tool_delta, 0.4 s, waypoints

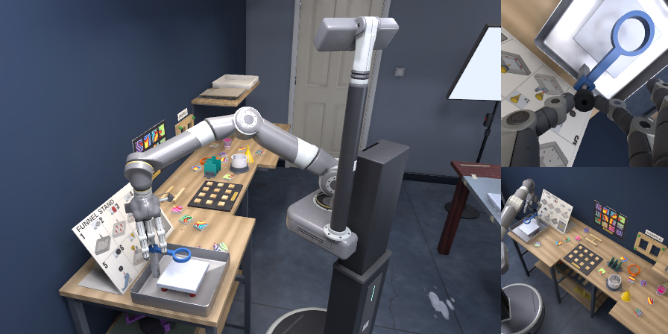R -359 755 996, 0 100 0, 45 0 -89, 23, tips 0 -24 175, 30 94 176, 0 22 177, -30 97 176. Base. Camera 951, 0 43 90, 100 -1 0

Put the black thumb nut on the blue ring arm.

R505499511500500500485t500524490i500500500m500464482r500500500 B500500500
